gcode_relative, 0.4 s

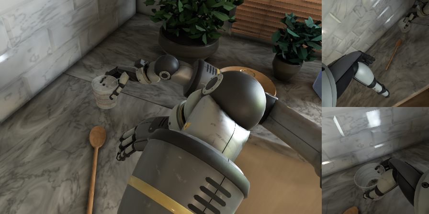R 874 -324 99, 48 64 -60, 80 -60 0, 68, tips 13 0 105, 18 82 105, 3 80 105, -11 77 102, -24 77 91. L 586 -27 267, 0 0 -100, -100 0 0, 81, tips 13 10 103, 18 -89 104, 3 -89 105, -11 -90 102, -24 -88 86. Camera 478 251 657, 26 -69 -67, -92 -40 5

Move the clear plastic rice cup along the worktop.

T1 G91 G1 X-66.9 Y4.6 Z-3.6 A0.1 B0.2 C13.3 S53.5
T1 M100 (thumb) -1.1 -1.1 0.0
T1 M100 (index) 0.7 1.7 0.0
T2 G91 G1 X-0.1 Y-0.2 Z0.0
